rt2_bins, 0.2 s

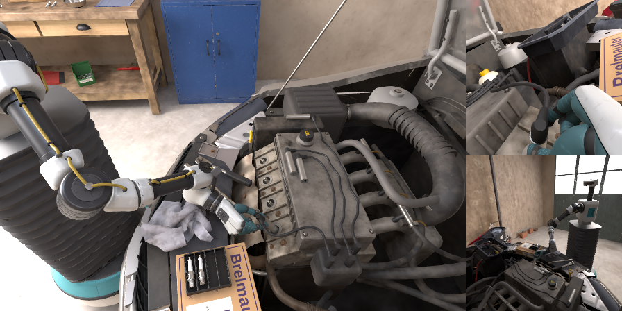R 330 -703 764, 70 -58 -42, -60 -79 10, 6, tips 19 33 124, 19 63 125, 6 45 63, -10 43 56, -22 42 51. Camera -25 -915 1454, 52 48 -71, 68 -74 0

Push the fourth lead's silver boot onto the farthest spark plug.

0 128 127 126 128 128 128 255 128 128 128 128 128 128 128 128 128 128 128 128 128 128 128
